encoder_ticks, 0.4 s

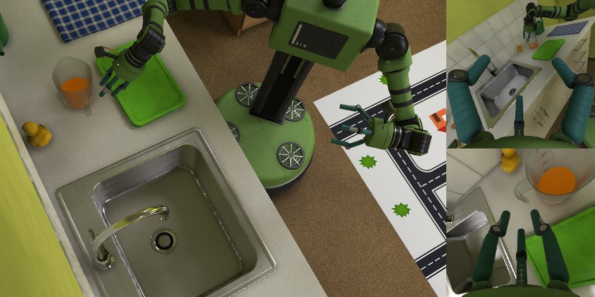R joints 1 67 24 113 -138 97 49, 443 -561 1078, 45 -45 -78, -71 -71 0, 40. L joints 32 34 3 120 -64 78 -28, 404 105 1240, 7 -99 -7, -100 -7 2, 102. Torso joints 772. Camera 1121 -211 2550, -38 2 -92, -27 95 14
2056,2806,2316,3339,483,3147,2604,40,2410,2435,2087,3414,1318,2932,1726,102,772

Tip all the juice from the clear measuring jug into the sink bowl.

2069,2789,2243,3236,451,3030,2566,40,2411,2435,2087,3414,1318,2932,1727,102,772
